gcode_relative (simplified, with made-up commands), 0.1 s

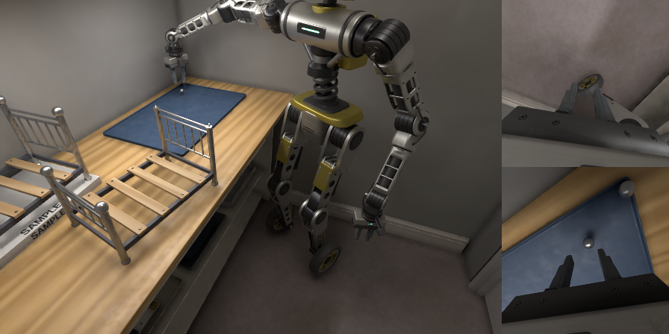R 275 -693 890, 0 0 -100, -97 -24 0, 45. L 49 350 513, 0 0 -100, 71 -71 0, 30. Base. Camera 846 651 1430, -48 -63 -62, -79 61 0

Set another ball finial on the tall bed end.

T1 G91 G1 X-1.5 Y-1.4 Z-1.1
